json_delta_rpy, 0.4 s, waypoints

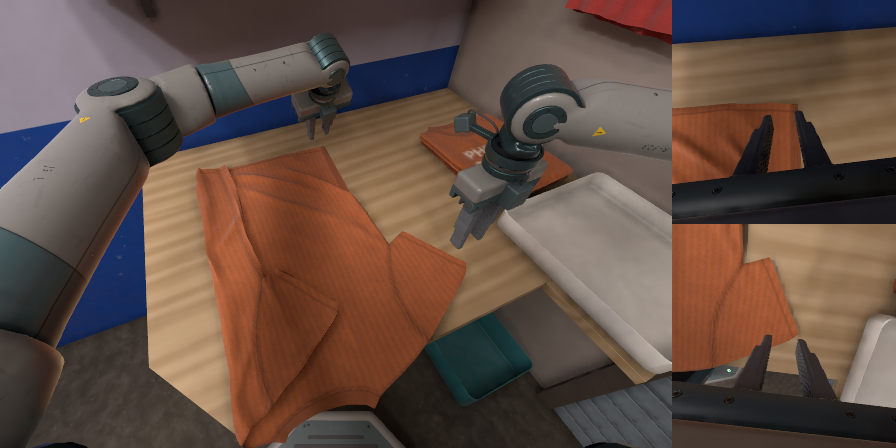R 467 -246 912, 2 -3 -100, 42 -91 3, 36. L 837 47 895, 47 12 -88, 42 -90 10, 32. Base. Head 0 50. Camera 133 -2 1349, 64 0 -77, 0 -100 0

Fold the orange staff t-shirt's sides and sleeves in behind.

{"right": {"position": {"x": 2.0, "y": -7.8, "z": -91.7}, "rotation": {"roll": 1.4, "pitch": 0.7, "yaw": 0.0}}, "left": {"position": {"x": 23.7, "y": -1.1, "z": -69.3}, "rotation": {"roll": 5.3, "pitch": 2.4, "yaw": 0.2}}, "base": {"forward": -0.2, "left": 0.1, "turn_left": 0.0}}
